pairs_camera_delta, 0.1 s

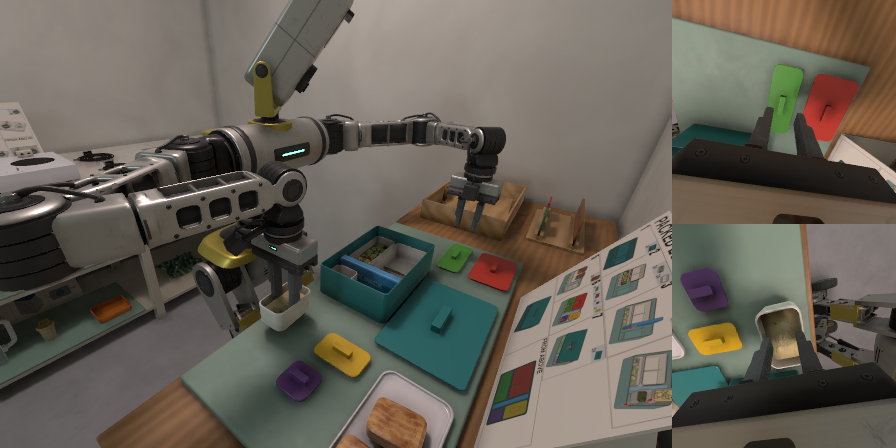R -92 126 566, -4 89 44, -82 -29 50, 33. L 333 -2 793, -4 89 45, 79 30 -53, 30. Base. Camera 449, 4 -90 -44

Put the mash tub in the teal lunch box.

R: position x=+14 y=-34 z=-12 rotation rx=+0.5 ry=-14.5 rz=-7.3 grip=+9 | L: position x=+0 y=+0 z=+0 | base forward=+0 left=+0 turn_left=+0.0
